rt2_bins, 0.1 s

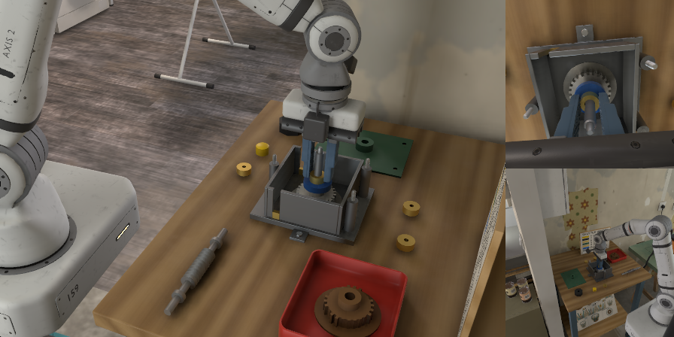R 509 165 928, 0 0 -100, 100 -6 0, 22. Base. Camera 641 -534 1412, -27 78 -56, 95 33 0

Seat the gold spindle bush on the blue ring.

0 128 128 128 128 128 128 113 128 128 128
